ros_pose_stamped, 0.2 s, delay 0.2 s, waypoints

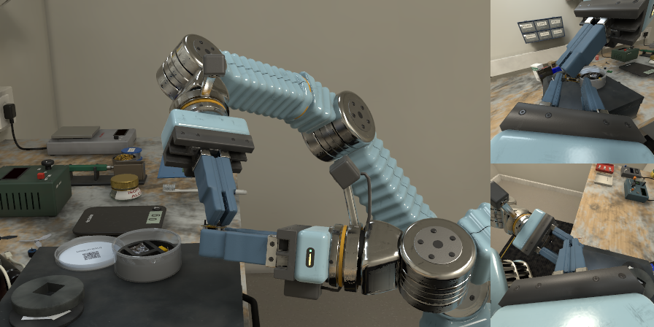R 574 -252 960, 46 69 -56, 88 -41 22, 4. L 577 -253 922, 45 -89 -1, -84 -42 -34, 38. Camera 968 149 1181, -70 -65 -29, -68 73 -1
right_pose: {position: {x: 0.5740, y: -0.2520, z: 0.9598}, orientation: {x: -0.715, y: -0.516, z: -0.441, w: 0.165}}
right_gripper: {position: 0.0036}
left_pose: {position: {x: 0.5774, y: -0.2532, z: 0.9224}, orientation: {x: 0.532, y: -0.469, z: 0.655, w: 0.261}}
left_gripper: {position: 0.0378}

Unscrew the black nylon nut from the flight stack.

right_pose: {position: {x: 0.5740, y: -0.2521, z: 0.9598}, orientation: {x: -0.716, y: -0.516, z: -0.441, w: 0.164}}
right_gripper: {position: 0.0000}
left_pose: {position: {x: 0.5779, y: -0.2534, z: 0.9230}, orientation: {x: 0.532, y: -0.467, z: 0.656, w: 0.262}}
